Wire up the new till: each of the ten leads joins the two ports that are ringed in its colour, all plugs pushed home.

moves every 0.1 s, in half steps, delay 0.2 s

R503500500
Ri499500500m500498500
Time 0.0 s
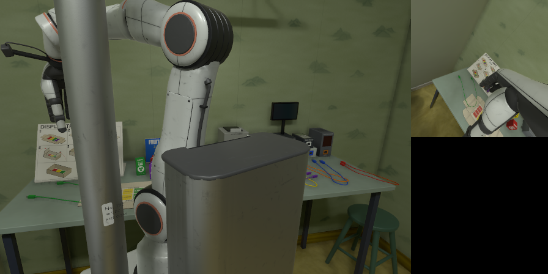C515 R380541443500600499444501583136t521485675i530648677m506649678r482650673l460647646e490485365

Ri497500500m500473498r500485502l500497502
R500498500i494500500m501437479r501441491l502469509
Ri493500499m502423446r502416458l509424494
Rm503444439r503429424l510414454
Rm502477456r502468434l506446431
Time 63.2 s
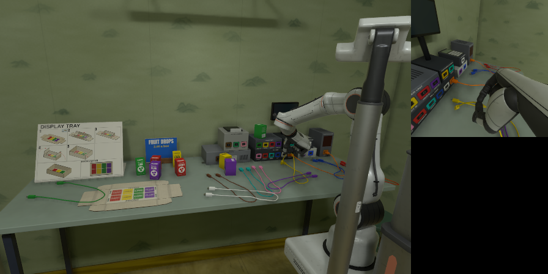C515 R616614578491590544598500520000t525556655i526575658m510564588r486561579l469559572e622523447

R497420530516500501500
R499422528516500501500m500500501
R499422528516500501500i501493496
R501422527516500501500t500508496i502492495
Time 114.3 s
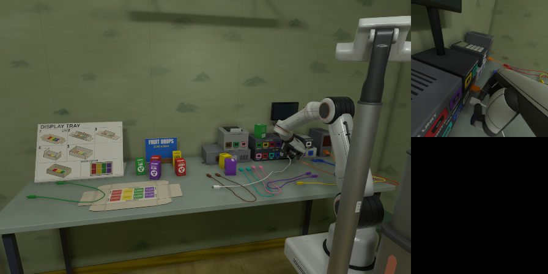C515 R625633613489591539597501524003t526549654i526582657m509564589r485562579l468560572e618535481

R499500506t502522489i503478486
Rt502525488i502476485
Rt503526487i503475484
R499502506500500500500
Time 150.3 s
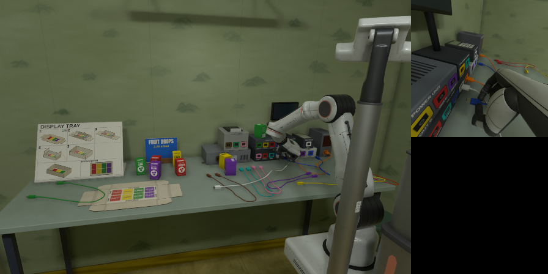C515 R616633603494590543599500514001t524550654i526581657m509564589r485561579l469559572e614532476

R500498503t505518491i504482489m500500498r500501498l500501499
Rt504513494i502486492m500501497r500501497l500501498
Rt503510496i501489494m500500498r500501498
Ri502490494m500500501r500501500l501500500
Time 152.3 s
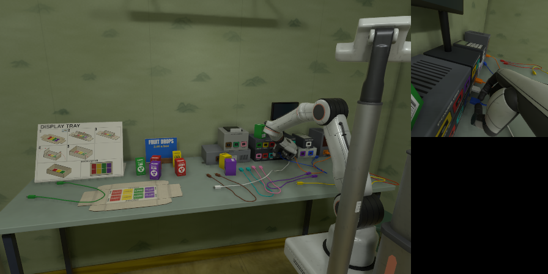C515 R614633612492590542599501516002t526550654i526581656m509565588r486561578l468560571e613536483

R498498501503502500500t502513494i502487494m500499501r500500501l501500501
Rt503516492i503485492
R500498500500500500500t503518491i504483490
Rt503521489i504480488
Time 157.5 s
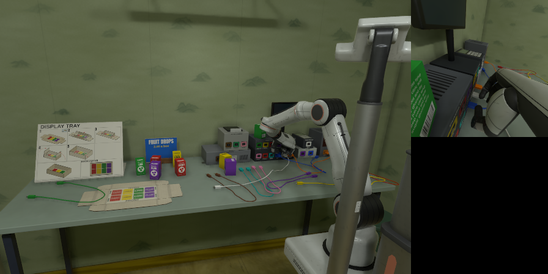C515 R613626613500590543599494514009t524546654i525589656m509562601r486558588l469556580e611536483

R504494482r500500503l501500502
R502498493498498501500r500500503l500500502
Rr500499502l500499502
Rr500499502
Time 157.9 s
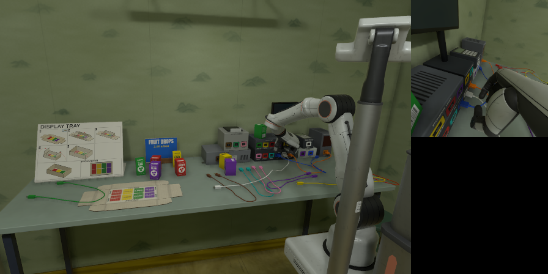C515 R615623606494591542599499516009t525545654i525589657m509561605r486558591l470557583e614532476

Rl501499501
R500498497
hold
hold
R503498498
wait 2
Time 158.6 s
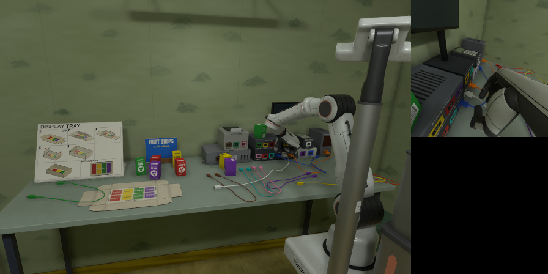C515 R615623606494591541599499517009t525545654i525589657m509561605r486557594l470555585e614532475

hold
R522500506501502502500t499494501i499505500
R547504512501506502500t499488500i499511499
R571506517498508501500t499488500i499511499
R581506521498508501500i499507500
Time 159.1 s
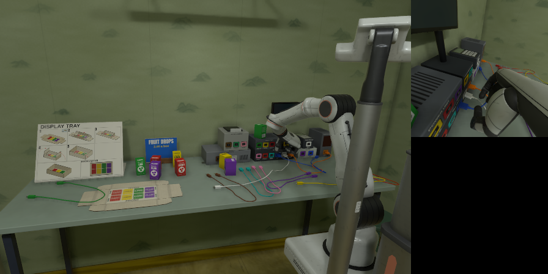C515 R618623607494591542599499516013t524542655i524592657m509561605r486557594l470555585e615532475

R592502525500508500500
R594502524502508499500
R591500524502508499500
R592500525502508499500
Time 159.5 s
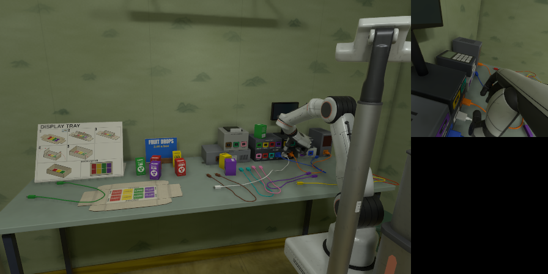C515 R633624611495591541599500511027t523532654i523601656m509561606r486557594l470555585e619534480

R592498525502510499500
R591500524502510499500
R585504523502508499500
R580510522502508499500
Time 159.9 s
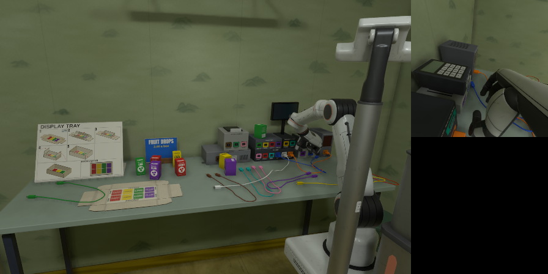C515 R656625618498591541600501504028t523532654i523601656m509561606r486557594l470555585e624537486

R566518518502508499500
R550526512502506499500
R534524509502504499500
R522516506
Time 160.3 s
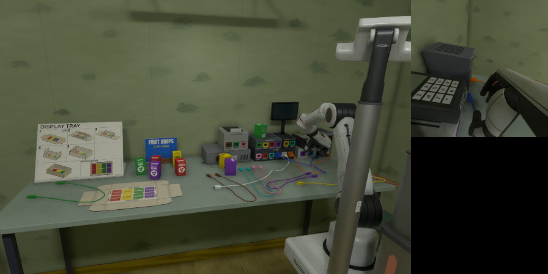C515 R671628622500591541600501499028t523532654i523601656m509561606r486557594l470555585e630542492

R511508502502502499500
R504502499
hold
hold
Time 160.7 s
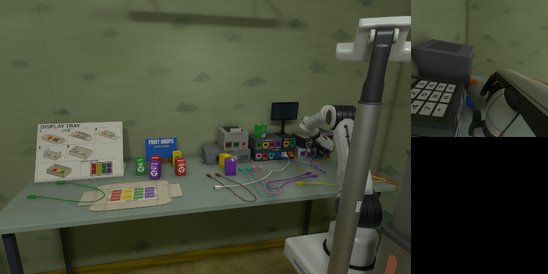C515 R677632624501591542600501497028t523532654i523601656m509561606r486557594l470555585e632544495

R493506510500502500500t501506500i501497500
R489516521500504500500t501508500i501495500
R489528521499506498500
R492530513i500495500
R496528508i500495500
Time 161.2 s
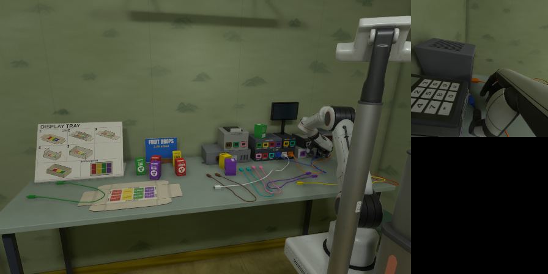C515 R676633626501591542600501496024t524535654i524599656m509561606r486557594l470555585e632547498

R498522501t500501500
R500512497t500501500
Rt500500499i501497499
Rt500506498i501492497m500500497r500500497l500501497
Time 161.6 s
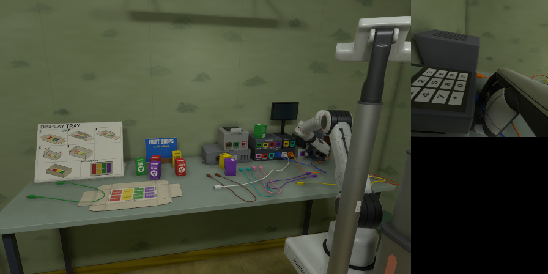C515 R675640629503591541600500493015t524540655i524593657m509561605r486557594l470555585e631551502

Rt501512495i502486494m500499495r500500496l501500496
Rt501513496i502487495r500500496l501501496
Rt500496503i499506503m500501503r500500503l500500502
Rt500490504i498512505m500500503r500500503
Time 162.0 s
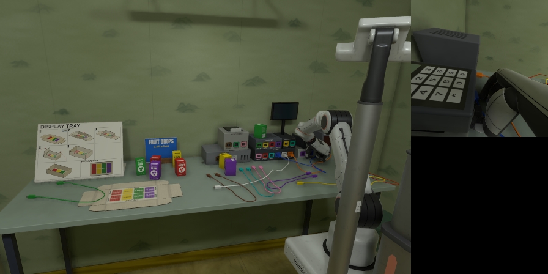C515 R675641629503591541600500493007t525546653i525586654m509561602r486557591l470556582e631551502

Rt499489504i497515505m500500503
Rt499495501i498509503m500501502r500500501
Ri500501500
Rt500510500i501495500
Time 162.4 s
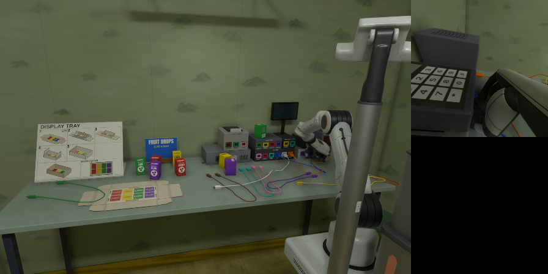C515 R675641628503591541600500493012t525543655i525590656m509561604r486557593l470556584e631551502

Rt500509500
Rt500505500i500494500
Ri500494500
Ri500499500
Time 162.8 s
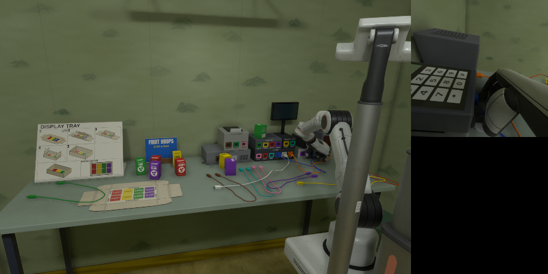C515 R675641629503591541600500493008t524547655i525591657m509562606r486557594l470556584e631551502

Rt500501499
Rt500503499i500501499
Rt500504500
hold
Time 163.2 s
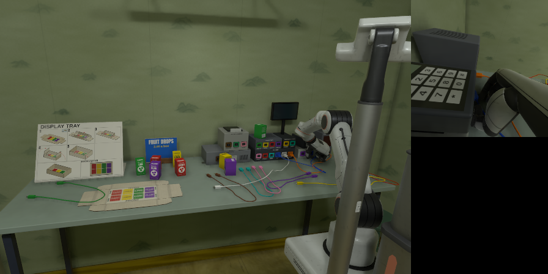C515 R675641629503591541600500493007t525547655i525588657m509562606r486557594l470556584e631551502

Rt500503500
Rt500503500
hold
hold
Rt500503500
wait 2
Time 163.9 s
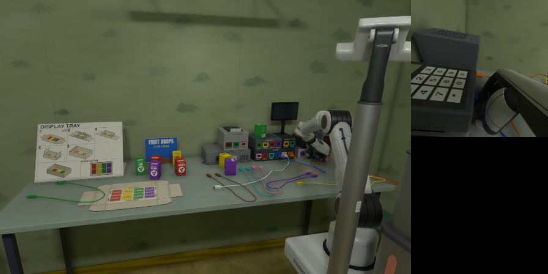C515 R675641629503591541600500493003t525551655i525589657m509562606r486557594l470556584e631551502

Rt500503499
hold
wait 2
Rt500503500
hold
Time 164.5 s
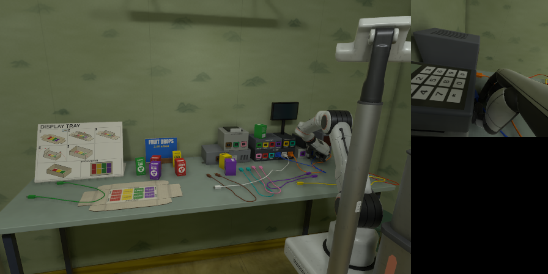C515 R675641629503591541600500493002t525553655i525589657m509562606r486557594l470556584e631551502

Rt500500499i500498499
Rt500503497i501494498m500500496r500500497l501500498
Rt501507495i502490496m500499495r500500496l501500496
Rt501509496i502490496r500500496l501501496
Rt501508496m500500495r500500496l501501496
Rm500500495r500500496l501501497
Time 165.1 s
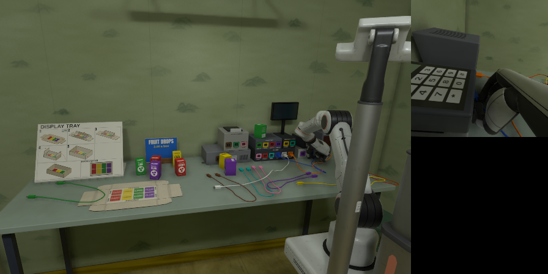C515 R675641628503591541600500493000t525554654i525587656m509562602r486557591l470556582e631551502

Rt501507497i501496499m500500496r499500496l500501497
Ri500496499m500500496r499501496l500501497
Rt500505499m500500496r500501496l500501497
Rt500503500i500499501m500500496r500501496l500501497
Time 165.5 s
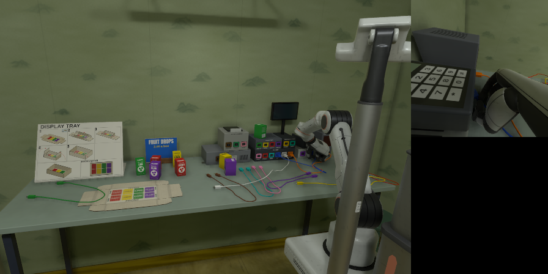C515 R674641628503591541600500493000t526558651i526580653m509561597r486557586l470557578e631551502

Rt500500501i500501502m500502498r500502498l500500499
Rm500501502r499502501l500499501
Rt500502500m500500504r500501503l501499503
Rm500499504r500500504l501499503
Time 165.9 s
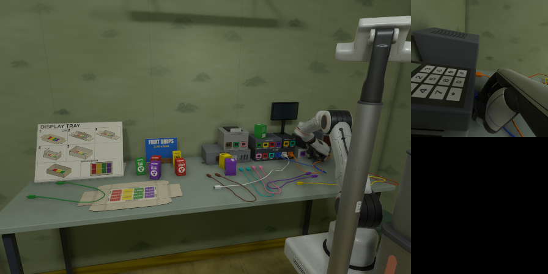C515 R674641628503591541600500493000t525558653i526580655m509562592r486558582l469559574e631551502

Ri500499500m500500503r500499503l501499503
hold
Rm500500502
R500498497500500500500t500503499r500500501
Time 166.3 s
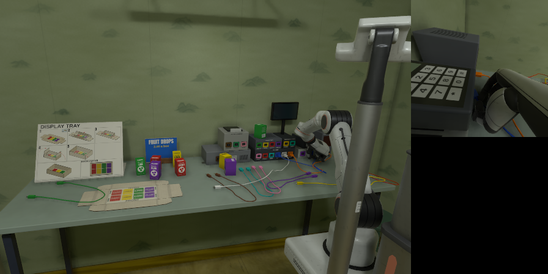C515 R674641628503591541600500493000t525558654i526581655m509562596r486559586l470557577e631551502

hold
R500498500
hold
hold
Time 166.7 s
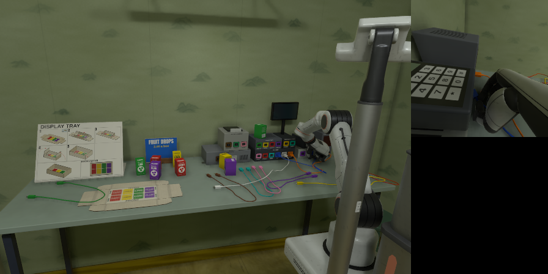C515 R674641628503591541600500493000t525558654i526581655m509562598r486558587l470556579e631550501

R504498502
R506496505
hold
hold
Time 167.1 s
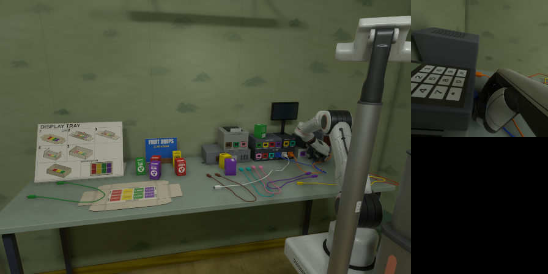C515 R674641628503591541600500493000t525558654i526580655m509562598r486558587l470556579e631551502

R504496505503498500500
hold
hold
R500494487500504500500
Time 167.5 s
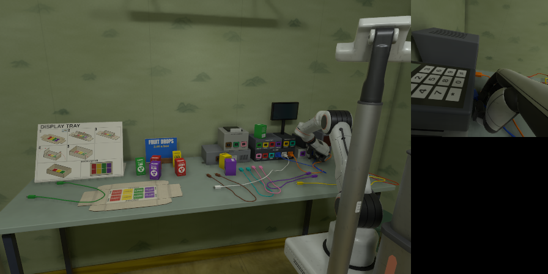C515 R675641628503591542600500493000t525558654i526580655m509562598r486558587l470556579e631551502

R497494472499508498500
R491496459498510497500
R489496458498510494500
R491496464498508494500t500502499i500498499m500500499r500500499
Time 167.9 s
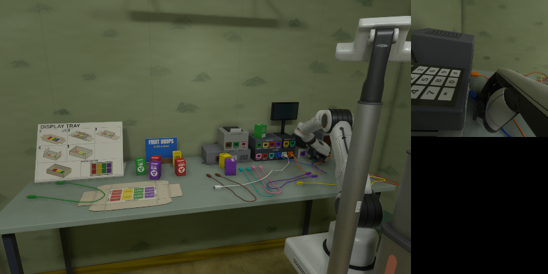C515 R675641626505591542599499490000t525559653i526581655m509562598r486558587l470556579e631549500

R492498473499506496500t500503499l500501499
Ri500497499m500501498r500501498l500501498
R498498494499502498500m500501496r500501496l500501497
Rm500500496l501501497
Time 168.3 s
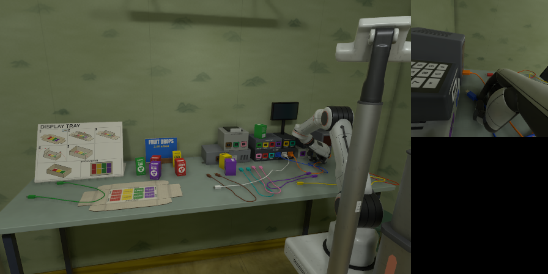C515 R673640618511591541599495484000t525560653i526580655m509562597r486558587l469557578e628546497

Rm500500496r499501496l501501497
Rm500501496r499501497l500501497
Rr499501497
Rr500501498
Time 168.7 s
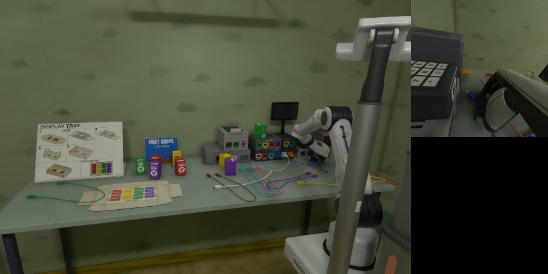C515 R673640618512591540598495483000t525560653i526580656m509562592r486560582l470558575e628546497

Rt500498500i500501500m500499503r500500502l501499502
Rt499489501i499506500m499498510r501496505l501498505
Rt500484502i499510501m499498511r500498507l500499507
Rt500486501m500500505r500499505l500499505
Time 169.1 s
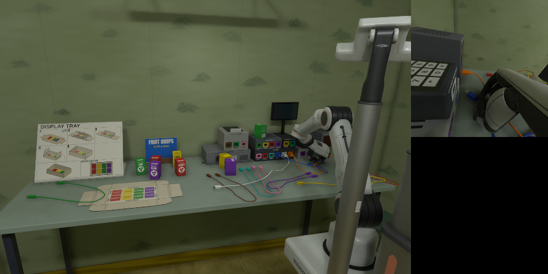C515 R673640618512591540598495483000t525559653i526581656m509563592r486560582l469558574e628546497

Rm500500503r500500504
Rm500500503r500500503l501500502
Rm500500503r500500503l501500502
Rm500500503r500500503l501500502
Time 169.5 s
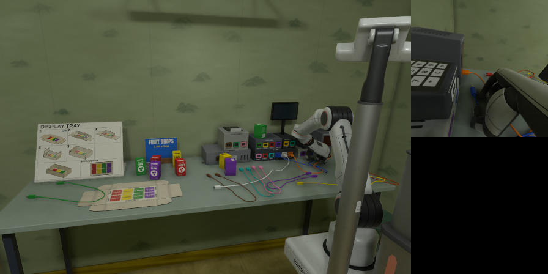C515 R673640618512591540598495483011t525543655i525590657m509561601r486558588l469557580e628546497

Rm500501503r500500503l500500502
Rr500500503l500499502
hold
Rl501499501
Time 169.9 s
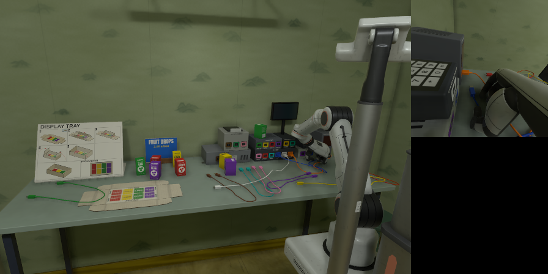C515 R673640618512591540598495483012t525543655i525591657m509562605r486558592l469557583e628546497

R500496497
R500492497
R499482498
R499472498
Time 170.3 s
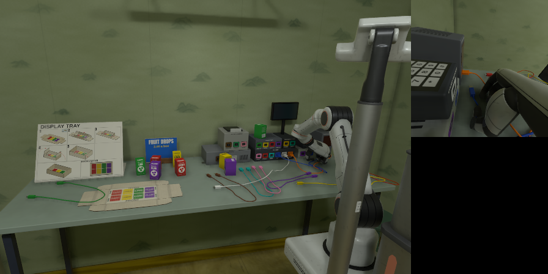C515 R673640618512591540598495483012t525543655i525591657m509562605r486558594l470556584e628546497

R492466493
R484470489
R483476488
R488484491
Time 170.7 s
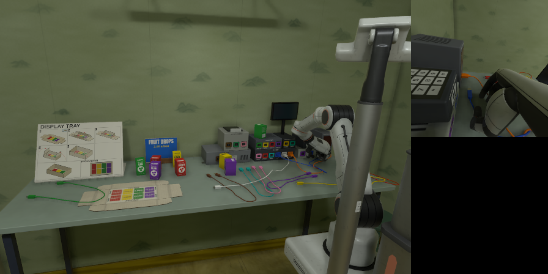C515 R672635617512591540598495483012t525543655i525591657m509562605r486558594l470556584e628544495

R494492495
hold
hold
hold
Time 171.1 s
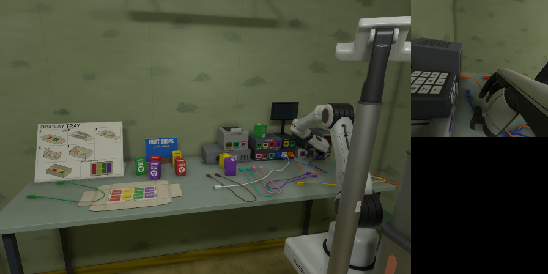C515 R669632616512591540598495483012t525543655i525591657m509562605r486558594l470556584e627542493

R513500510501502502500t499495500i499504500
R526502521502504503500
R532506526501506504500
R533504527501508504500t500499500
R535504529501508504500
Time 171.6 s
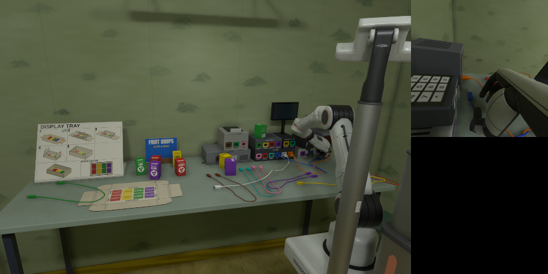C515 R673632619511591540598496481018t524539655i524594657m509562606r486558594l470556584e628544495

R533506527502506503500
R525516519502504503500
R514526512
R506528505502502499500
